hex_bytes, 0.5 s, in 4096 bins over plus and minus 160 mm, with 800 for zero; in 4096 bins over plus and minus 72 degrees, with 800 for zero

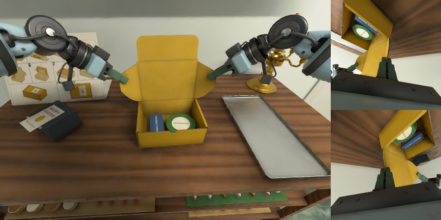R 158 235 443, -62 70 34, -51 -5 -86, 3. L -138 234 421, 60 70 39, -59 5 81, 3. Base. Head -8 41. Camera 428, 0 66 75, 100 0 0

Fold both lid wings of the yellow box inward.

7C58C381D96A8EF9A9FF57BB70682A6318E75D7FFB800800800800800
